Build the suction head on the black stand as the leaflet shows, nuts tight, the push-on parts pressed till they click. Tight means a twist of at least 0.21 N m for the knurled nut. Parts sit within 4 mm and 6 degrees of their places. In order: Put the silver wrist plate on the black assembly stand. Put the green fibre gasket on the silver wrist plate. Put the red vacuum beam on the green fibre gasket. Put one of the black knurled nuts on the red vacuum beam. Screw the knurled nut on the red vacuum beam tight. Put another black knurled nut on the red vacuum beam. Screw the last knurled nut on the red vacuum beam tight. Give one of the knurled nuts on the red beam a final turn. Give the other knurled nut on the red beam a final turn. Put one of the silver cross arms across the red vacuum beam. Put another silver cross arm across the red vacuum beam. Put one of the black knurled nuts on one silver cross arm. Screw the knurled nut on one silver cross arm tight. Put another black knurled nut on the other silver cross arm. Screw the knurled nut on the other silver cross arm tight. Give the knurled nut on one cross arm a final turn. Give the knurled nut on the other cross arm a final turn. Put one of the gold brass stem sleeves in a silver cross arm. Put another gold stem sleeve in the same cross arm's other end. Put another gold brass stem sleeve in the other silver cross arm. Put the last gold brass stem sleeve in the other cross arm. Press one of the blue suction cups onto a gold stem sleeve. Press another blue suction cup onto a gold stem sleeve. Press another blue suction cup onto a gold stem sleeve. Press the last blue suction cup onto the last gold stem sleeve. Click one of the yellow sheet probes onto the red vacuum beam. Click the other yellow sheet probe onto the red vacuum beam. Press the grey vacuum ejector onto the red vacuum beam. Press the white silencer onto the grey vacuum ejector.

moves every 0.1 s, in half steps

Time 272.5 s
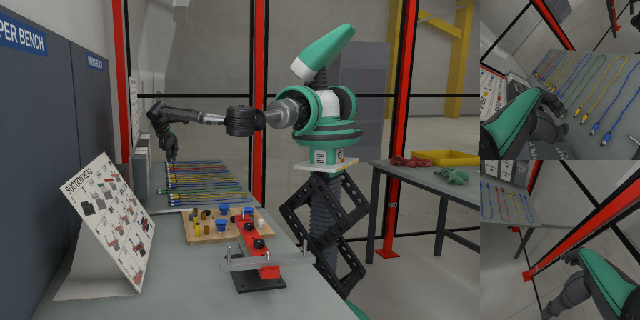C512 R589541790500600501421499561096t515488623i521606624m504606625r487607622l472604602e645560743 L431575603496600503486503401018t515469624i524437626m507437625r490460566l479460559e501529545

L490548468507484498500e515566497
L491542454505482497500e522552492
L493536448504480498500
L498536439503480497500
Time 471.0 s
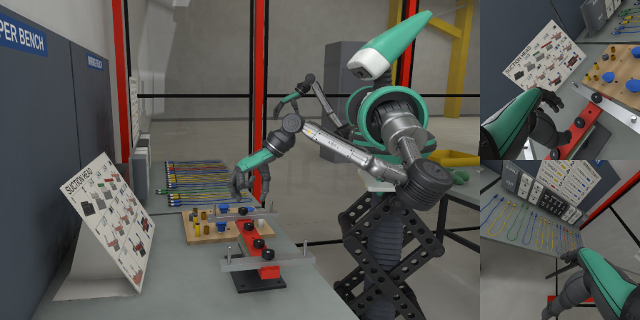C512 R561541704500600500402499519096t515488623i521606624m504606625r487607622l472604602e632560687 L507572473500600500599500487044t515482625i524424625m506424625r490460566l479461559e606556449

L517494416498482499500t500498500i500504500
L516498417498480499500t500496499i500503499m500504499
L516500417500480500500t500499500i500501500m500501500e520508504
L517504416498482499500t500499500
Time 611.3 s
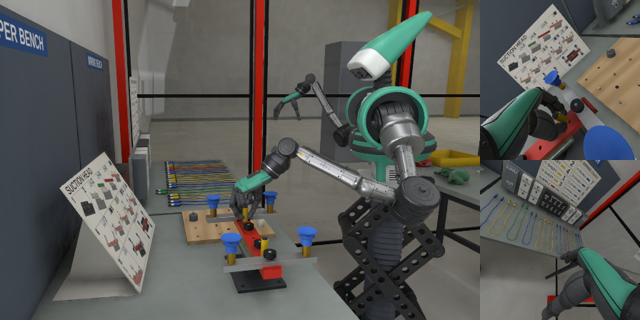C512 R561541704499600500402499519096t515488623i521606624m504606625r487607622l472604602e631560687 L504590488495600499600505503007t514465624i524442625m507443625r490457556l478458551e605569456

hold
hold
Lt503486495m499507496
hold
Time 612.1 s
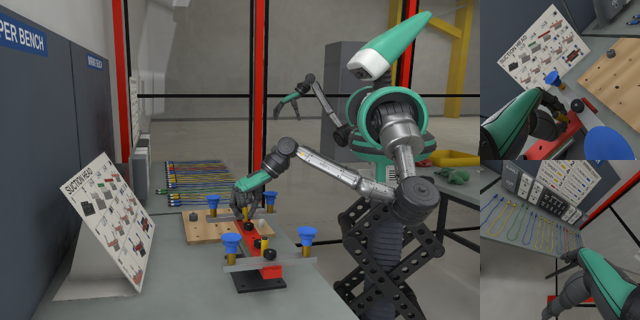C512 R561541704500600500402499519096t515488623i521606624m504606625r487607622l472604602e631560687 L504589488496600499600504503007t514465624i524442625m506443625r490457556l478458551e604569456

L502496501499498504500
L503498503498498506500
L503500503495500506500
hold
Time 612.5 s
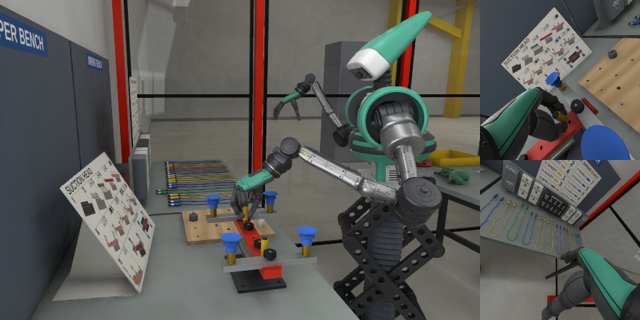C512 R561541704500600500402499519096t515488623i521606624m504606625r487607622l472604602e631560687 L505589488492600497600509504007t514465624i524442625m506443625r490457556l478458551e606569457

L502504501
L500506500
L500506500
L500504500
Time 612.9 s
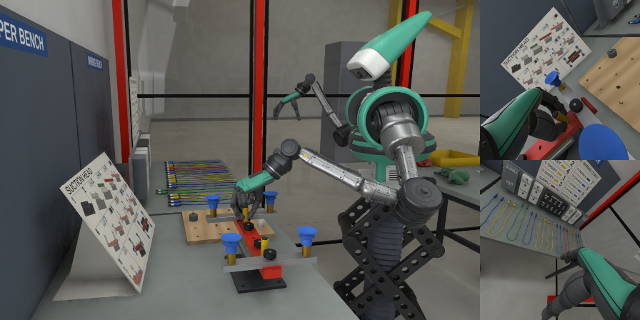C512 R561541704500600500402499519096t515488623i521606624m504606625r487607622l472604602e631560687 L505590488492600496600509504007t514465624i524442625m506443625r490457556l478458551e606570457

L500504500
L500504500
Li498508497m500506498
hold
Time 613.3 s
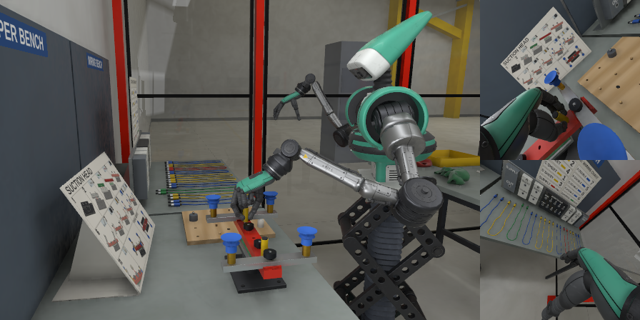C512 R561541704499600500402499519096t515488623i521606624m504606625r487607622l472604602e631560687 L505590488491600496600509504007t514465624i524442625m506443625r490457556l478458551e607570457

hold
L500504500
L500506500
L500508500
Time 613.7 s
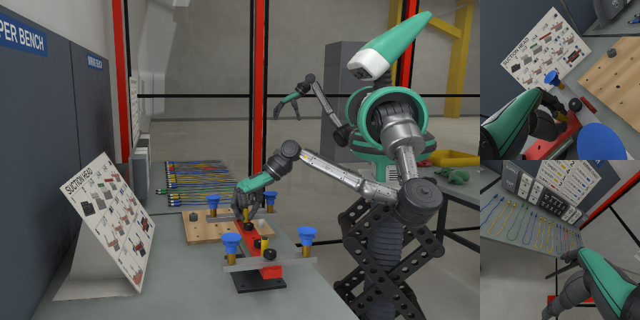C512 R561541704499600500402499519096t515488623i521606624m504606625r487607622l472604602e631560687 L505590488491600496600509504007t514465624i524442625m506443625r490457556l478458551e607570457

L500510500
L500512500
L498512499
L498514499
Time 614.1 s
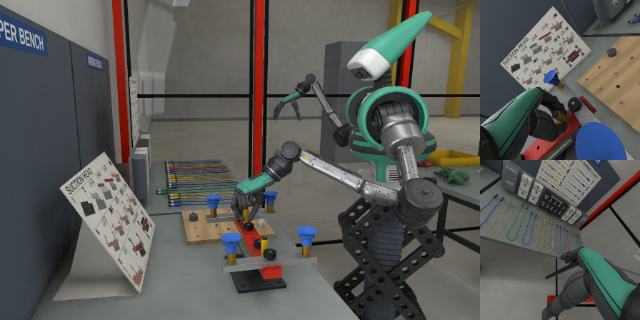C512 R561541704499600500402499519096t515488623i521606624m504606625r487607622l472604602e631560687 L505591488491600496600509504007t514465624i524442625m506443625r490457556l478458551e607570457

L500516500
L500516500
L498516499
L500514500
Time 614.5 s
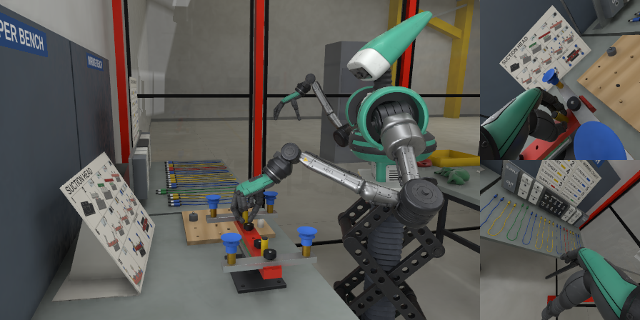C512 R561541704499600500402499519096t515488623i521606624m504606625r487607622l472604602e631560687 L505592488491600496600509504007t514465624i524442625m506443625r490457556l478458551e607571457

hold
hold
L498500499500500500500
hold
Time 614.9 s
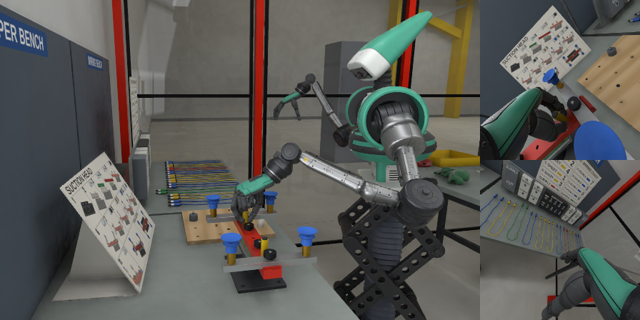C512 R561541704499600500402499519096t515488623i521606624m504606625r487607622l472604602e631560687 L505592488491600496599509504007t514465624i524442625m506443625r490457556l478458551e608571457

Lt504486496
hold
L500500500
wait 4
Lt502493498i499504499m500503499
Lt500501500i500501500m500501500
Li500499500m500499500
Lt500501500i500498500m500498500
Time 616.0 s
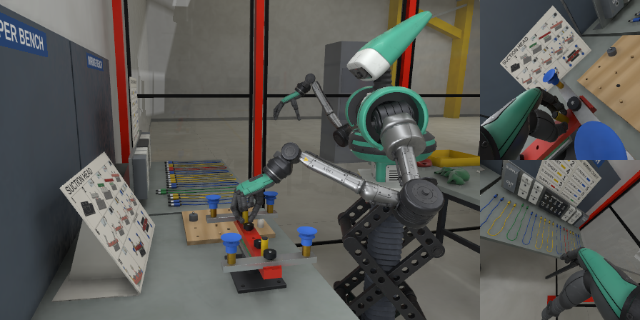C512 R561541704500600500402499519096t515488623i521606624m504606625r487607622l472604602e631560687 L505592488491600496599509504010t514466624i524441626m506442626r490457556l478458551e608571457

Lt500502500i500498500m500497500
Lt500503500i500497500m500497500
Lt501506500i500495500m500493500r500502504l500501503
Lt501504500r500501503
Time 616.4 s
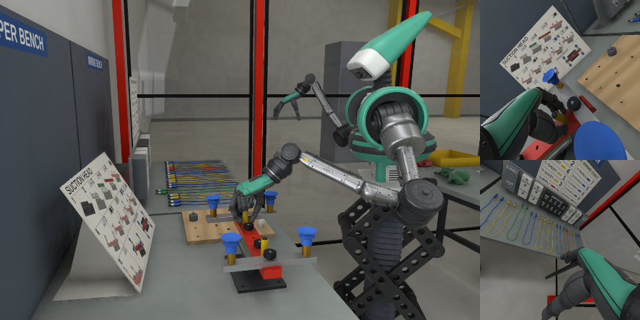C512 R561541704500600500402499519096t515488623i521606624m504606625r487607622l472604602e631560687 L505592488491600496599509504020t514471624i524436626m506436626r490458558l478459552e608571457

Lr500502507l501502506
Lm500499500l501501503
Lr500500504
Lr500500502l500500502
Lr500500502
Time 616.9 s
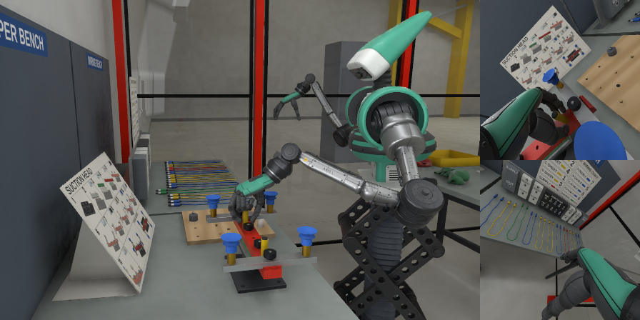C512 R561541704500600500402499519096t515488623i521606624m504606625r487607622l472604602e631560687 L505592488491600496599509504023t515472624i524434626m506434626r490459564l479460556e608571457

hold
Lr500500501l500500502
L500490500t500505500i500495500m500495500
L500476500501500498500t500510500i500490500m500491500
L497450503
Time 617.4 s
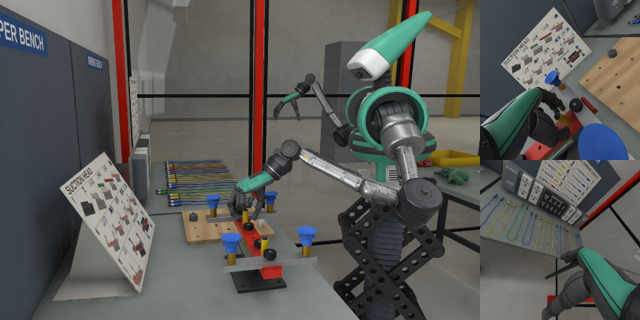C512 R561541704500600500402499519096t515488623i521606624m504606625r487607622l472604602e631560687 L505590488491600497600509504032t515477624i524429626m506429626r490459566l478460559e607570457

L495422506l501501500
L482412522500504497500
L465424546501506496500
L450452565501506496500
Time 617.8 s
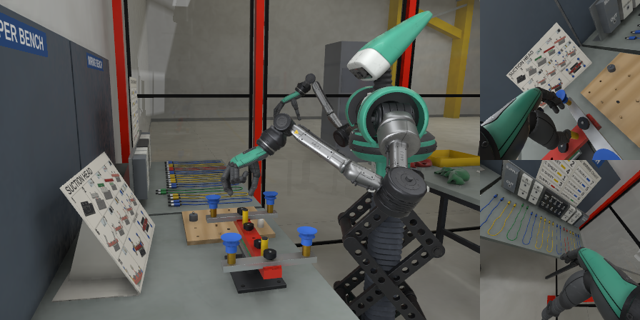C512 R561541704499600500402499519096t515488623i521606624m504606625r487607622l472604602e631560687 L499573495493600497600507501042t515482624i524425626m506425626r490460566l479461559e594562454

L439484574503506497500
L434510580503506497500
L436528584503506497500
L437538586503508500500
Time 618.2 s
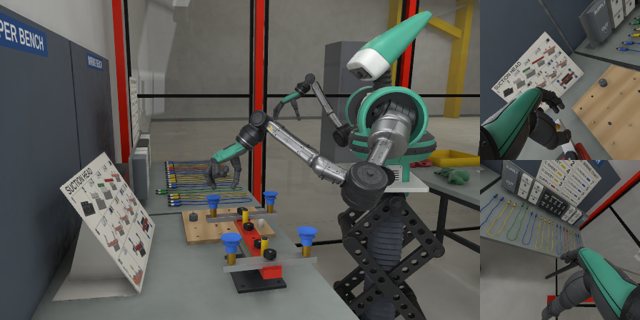C512 R561541704500600500402499519096t515488623i521606624m504606625r487607622l472604602e631560687 L487575512497600498600503497042t515482624i524424626m506425626r490460566l479461559e576561462

L438544581503508500500
L440550580501506498500
L441556578501506498500
L442560577501508498500
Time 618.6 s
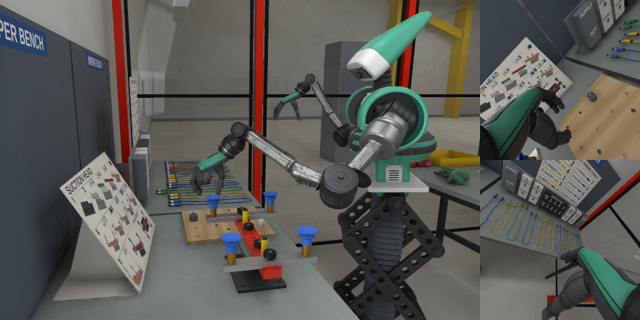C512 R561541704500600500402499519096t515488623i521606624m504606625r487607622l472604602e631560687 L474586528499600499600501492042t515482624i524424626m506425626r490460566l479461559e565566477

L443562575501508498500
L448564573501506498500
L450568570503506500500
L459564559503506500500
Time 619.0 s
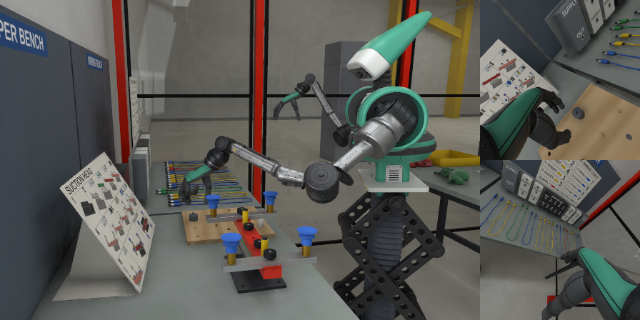C512 R561541704500600500402499519096t515488623i521606624m504606625r487607622l472604602e631560687 L463599543501600500599499487042t515482624i524424626m506425626r490460566l479461559e558567492

L470554543
L484536526
L495518512
hold
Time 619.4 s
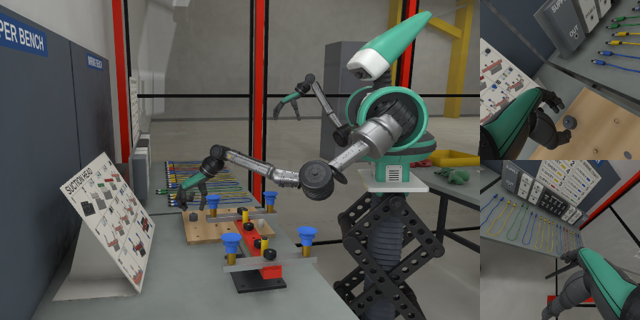C512 R561541704500600500402499519096t515488623i521606624m504606625r487607622l472604602e631560687 L460605547501600500599499486042t515482624i524424626m506425626r490460566l479461559e556568499

hold
hold
hold
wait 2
L501516498
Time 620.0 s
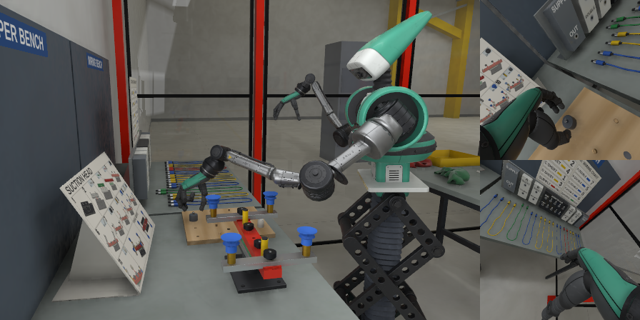C512 R561541704500600500402499519096t515488623i521606624m504606625r487607622l472604602e631560687 L460605547500600500599500486042t515482624i524424626m506425626r490460566l479461559e556568499

L500530497
L500538497
L500534500
L502520501499500502500
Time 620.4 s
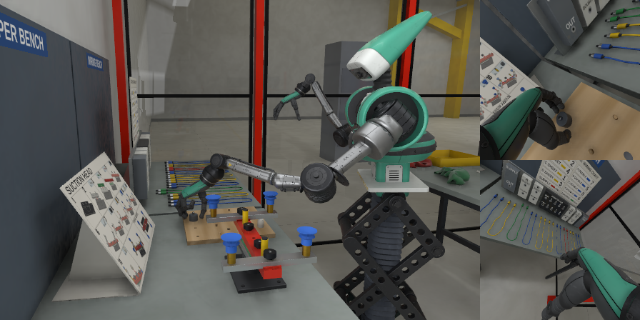C512 R561541704500600500402499519096t515488623i521606624m504606625r487607622l472604602e631560687 L460612547501600500599499486042t515482624i524424626m506425626r490460566l479461559e557570500

L500506500
hold
hold
Lt500497500i500504500m500504500
Lt500491500i500510500m500509500
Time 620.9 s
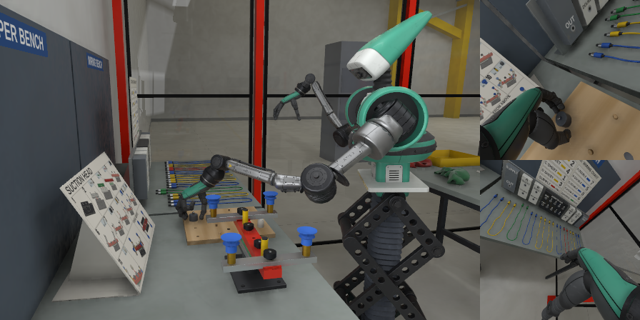C512 R561541704500600500402499519096t515488623i521606624m504606625r487607622l472604602e631560687 L460613547500600500599500486038t515480624i524427626m506428626r490460566l479461559e557570500

L502498501t500497500i500504500m500502500
Lt501493499i499504499m500503499r500500499l500500499
Lt500499500i500504499m500503499r500500501l500499500
Lt500497500i500505500m500505500r500500501
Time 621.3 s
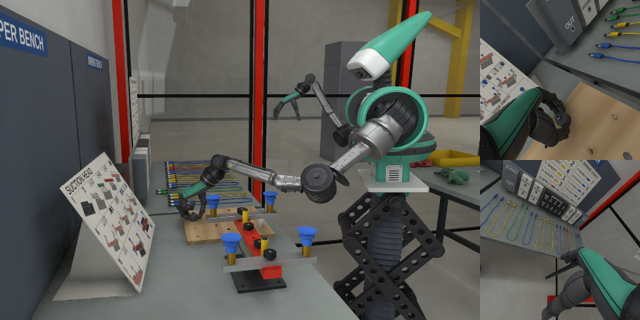C512 R561541704500600500402499519096t515488623i521606624m504606625r487607622l472604602e631560687 L460612547500600500599500486027t515475624i524434625m506433625r490460566l479461559e557570500

Lt500497500m500504500l500500501
Li499500500m500501500
Lt501491498i499503499m500503499r500500497l500500498
Lt501485496i499506498m500506497
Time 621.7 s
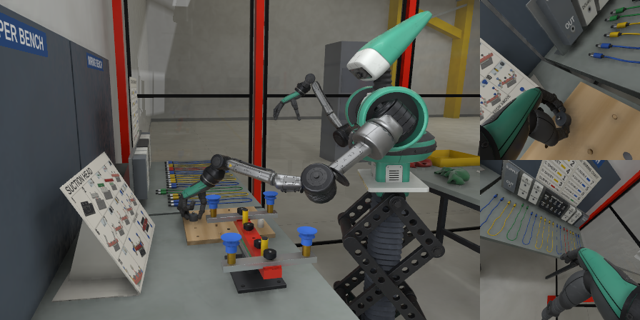C512 R561541704500600500402499519096t515488623i521606624m504606625r487607622l472604602e631560687 L460612547500600500599500486024t515473624i523434625m506434625r490460565l479461559e557570500

Lt501485496i499508498r500500497l501500497
Lt501484496i499509497m500508497r500500497l501499497
Lr500500497
Lr500500497l500500498
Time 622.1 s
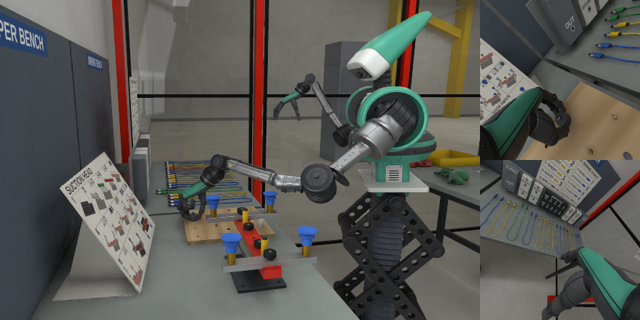C512 R561541704500600500402499519096t515488623i521606624m504606625r487607622l472604602e631560687 L460613547500600500599500486022t515472624i524435625m506435625r490460561l479460555e557570500

Lr500500497l500500498
L500496500
L500476500r500499497l500499498
L503450500
